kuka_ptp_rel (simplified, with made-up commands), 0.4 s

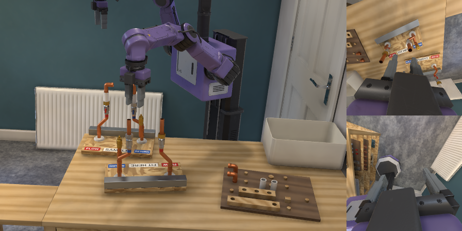R joints 163 -16 -48 88 60 -113 -7, 421 -409 422, 0 0 -100, 0 -100 0, 94. L joints 131 -2 -51 51 75 -113 37, 585 443 334, 1 0 -100, 59 -81 0, 35. Torso joints 691. Base. Camera 1100 1671 878, -44 -80 -41, -89 46 4

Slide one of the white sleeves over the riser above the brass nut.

R: PTP_REL {A1 -0.10, A2 0.05, A3 0.05, A4 -0.17, A5 0.04, A6 -0.07, A7 0.14}
L: PTP_REL {A1 5.37, A2 -4.78, A3 -9.74, A4 22.11, A5 -1.80, A6 8.15, A7 -10.21}
